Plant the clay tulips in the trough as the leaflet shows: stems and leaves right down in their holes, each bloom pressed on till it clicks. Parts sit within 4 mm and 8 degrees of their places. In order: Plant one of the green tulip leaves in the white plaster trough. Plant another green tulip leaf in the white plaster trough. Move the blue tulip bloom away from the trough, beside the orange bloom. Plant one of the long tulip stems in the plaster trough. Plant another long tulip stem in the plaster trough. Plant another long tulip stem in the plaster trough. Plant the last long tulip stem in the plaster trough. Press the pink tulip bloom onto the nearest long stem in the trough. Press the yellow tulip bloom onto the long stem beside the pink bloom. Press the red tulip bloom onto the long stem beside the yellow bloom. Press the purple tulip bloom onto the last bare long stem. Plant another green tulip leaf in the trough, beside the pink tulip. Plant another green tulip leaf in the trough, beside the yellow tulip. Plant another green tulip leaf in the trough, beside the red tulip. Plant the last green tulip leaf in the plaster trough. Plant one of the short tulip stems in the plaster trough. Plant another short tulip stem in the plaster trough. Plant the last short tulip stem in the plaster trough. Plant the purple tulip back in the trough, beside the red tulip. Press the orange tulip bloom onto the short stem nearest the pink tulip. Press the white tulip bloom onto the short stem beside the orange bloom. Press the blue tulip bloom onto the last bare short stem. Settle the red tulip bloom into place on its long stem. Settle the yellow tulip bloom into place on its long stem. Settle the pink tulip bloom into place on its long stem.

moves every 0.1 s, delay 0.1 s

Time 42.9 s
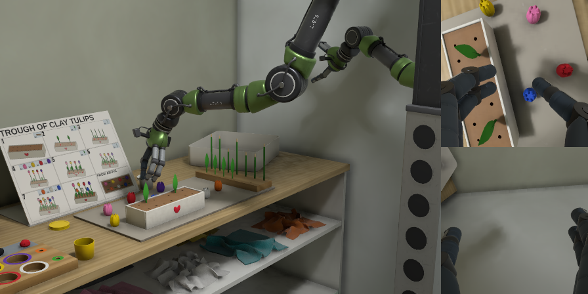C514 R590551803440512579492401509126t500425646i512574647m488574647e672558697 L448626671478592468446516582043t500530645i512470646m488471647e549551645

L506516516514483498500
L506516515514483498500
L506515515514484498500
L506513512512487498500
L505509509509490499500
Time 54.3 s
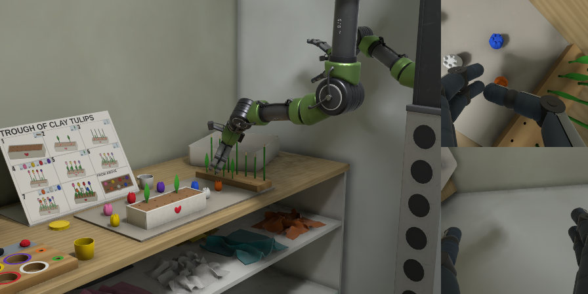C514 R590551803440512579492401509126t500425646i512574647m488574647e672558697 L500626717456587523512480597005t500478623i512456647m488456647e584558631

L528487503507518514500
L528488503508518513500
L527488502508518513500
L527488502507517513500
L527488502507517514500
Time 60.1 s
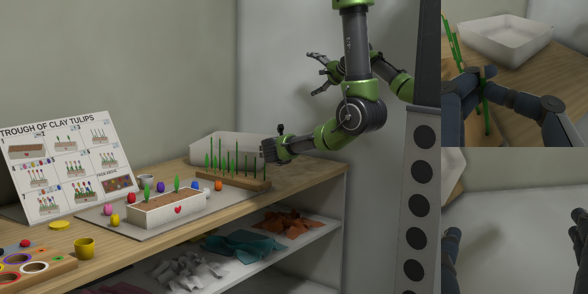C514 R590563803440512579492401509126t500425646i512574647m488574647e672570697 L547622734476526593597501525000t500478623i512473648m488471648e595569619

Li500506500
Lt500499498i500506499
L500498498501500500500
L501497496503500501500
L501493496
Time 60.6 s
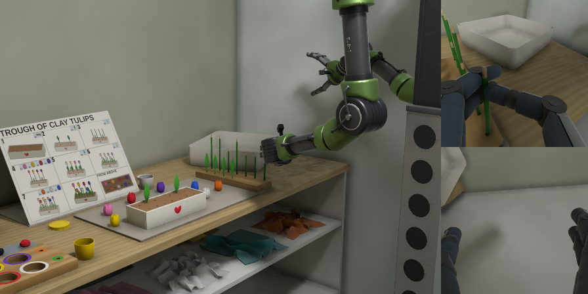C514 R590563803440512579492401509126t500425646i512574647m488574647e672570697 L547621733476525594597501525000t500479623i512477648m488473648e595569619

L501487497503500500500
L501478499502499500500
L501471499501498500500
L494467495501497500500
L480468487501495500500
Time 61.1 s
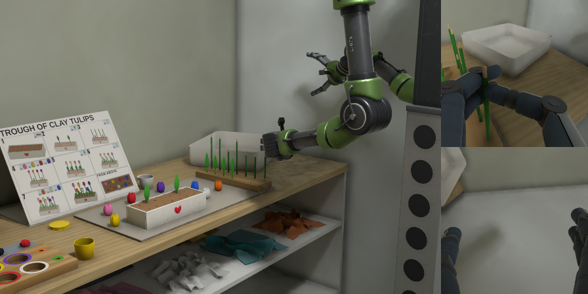C514 R590563803440512579492401509126t500425646i512574647m488574647e672570697 L547614733475523594597500526000t500479623i512477648m488474648e597568616

L465475478501493500500
L454484472501493500500
L448491468502493500500
L445494467502493500500
L445495466501492500500
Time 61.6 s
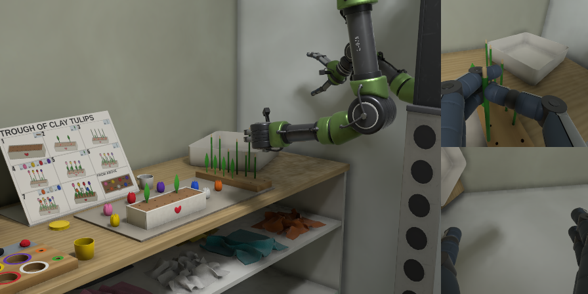C514 R591563803440512579492401509126t500425646i512574647m488574647e672570697 L530605722466521592594500535000t500479623i512477648m488474648e601568619

L445495466501492500500
L445495466501492500500
L445495466501492501500
L445496467501492500500
L445495467501493500500
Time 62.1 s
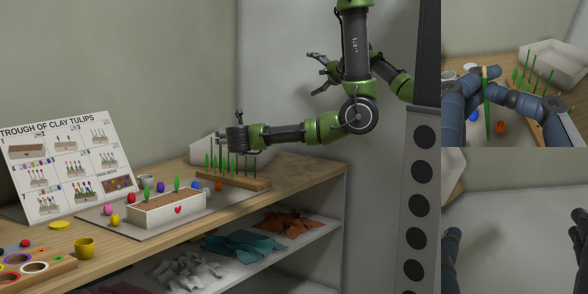C514 R590563803440512579492401509126t500425646i512574647m488574647e672570697 L506603708456519588589499545000t500479623i512477648m488474648e596570629

L445495467501493500500
L445494466501493500500
L445495466501492500500
L446494466501492500500
L446495467501492500500
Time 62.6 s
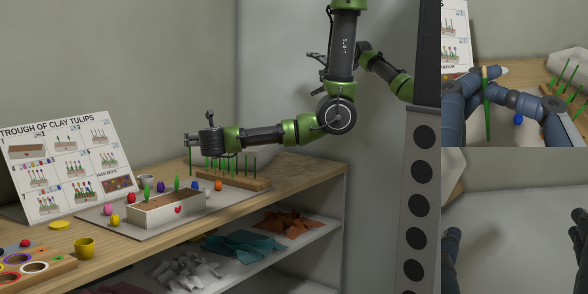C514 R590563803440512579492401509126t500425646i512574647m488574647e672570697 L481601694447518583584498554000t500479623i512477648m488474648e581571633

L446494467500493500500
L446494467500493500500
L446494467501492500500
L446495467501492500500
L446494466501492500500
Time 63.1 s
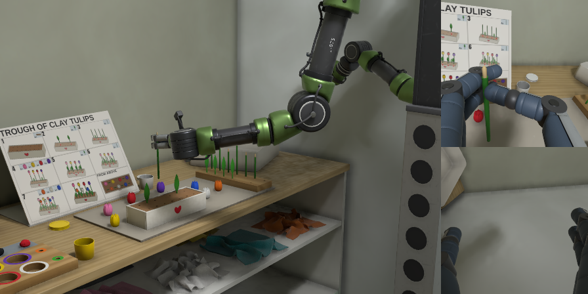C514 R590563803440512579492401509126t500425646i512574647m488574647e672570697 L454599678438516577577497563000t500479623i512477648m488474648e558568630

L448494465501492500500
L452496462501491500500
L470500458501491500500
L498506455500491500500
L521512459500492500500
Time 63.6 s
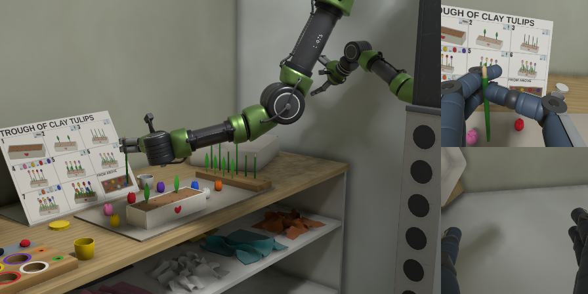C514 R590563803440512579492401509126t500425646i512574647m488574647e672570697 L437599660429515569569495572000t500479623i512477648m488474648e545563625

L530516467500494500500
L525519478501496500500
L515521488
L507519495
L503511498
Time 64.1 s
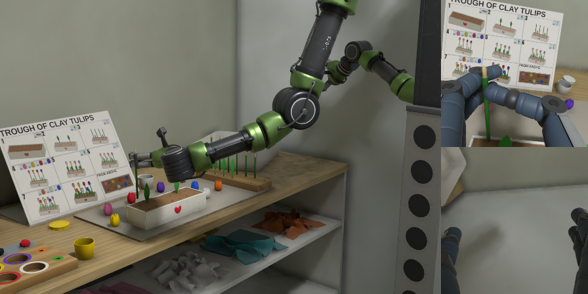C514 R590563803440512579492401509126t500425646i512574647m488574647e672570697 L446607651425515565565495576000t500479623i512477648m488474648e552565623

hold
hold
L502499500
hold
hold
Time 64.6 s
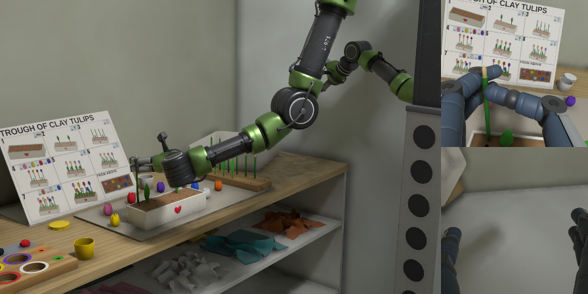C514 R590563803440512579492401509126t500425646i512574647m488574647e672570697 L446608651425515565565495576000t500479623i512477648m488474648e552565623

R501500500 L503500497
L504501495
L505502495
L503502497
L502504499
L501505500
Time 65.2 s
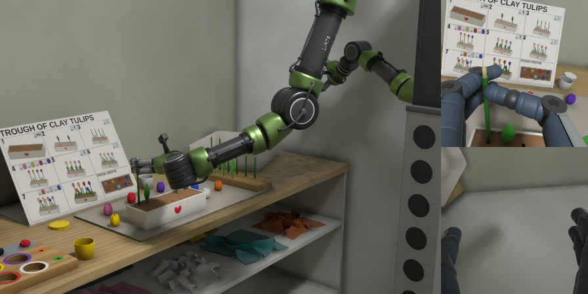C514 R590563803440512579492401509126t500425646i512574647m488574647e672570697 L447609649425515565565495576000t500479623i512477648m488474648e552565623

hold
hold
hold
L502499499
hold
hold
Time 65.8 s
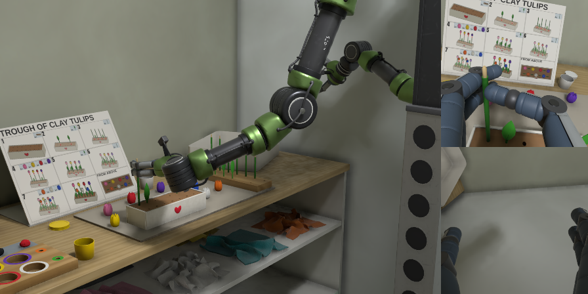C514 R590563803440512579492401509126t500425646i512574647m488574647e672570697 L447611649425515565565495576000t500479623i512477648m488474648e551565623

hold
L501501501499500501500
L502503502498500501500
L502506502498500501500
L502508501
L502510501499500501500
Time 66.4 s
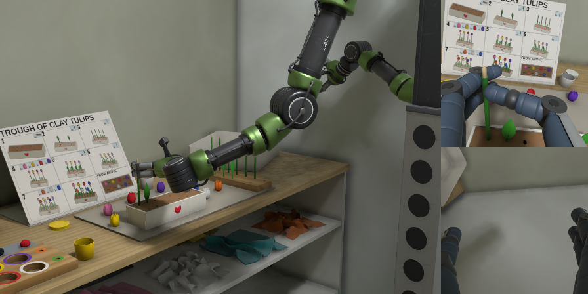C514 R590563803440512579492401509126t500425646i512574647m488574647e672570697 L447613650425515564565497576000t500479623i512477648m488474648e551565623

L502510500
L501509500
L501507500
L501504500
hold
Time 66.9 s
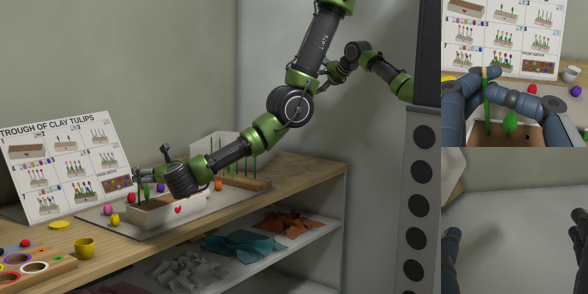C514 R590563803440512579492401509126t500425646i512574647m488574647e672570697 L447617650425515564565498576000t500479623i512477648m488474648e548564622

hold
hold
Lt500504504i500492501m500492501
Lt500506506
Lt500507507i500492501m500492501
Lt500503503i500492500m500493500
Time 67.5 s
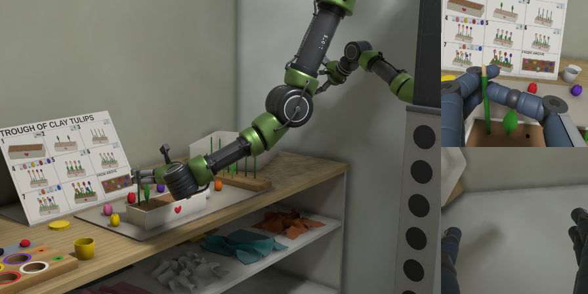C514 R590563803440512579492401509126t500425646i512574647m488574647e672570697 L447617650425515564565498576000t500482625i512472648m488469648e548564622

Lt500497498
Lt500494495m500496499
Lt500494495i500496499m500496499
Li500496499m500496499
Lt500498498i500496499m500496499
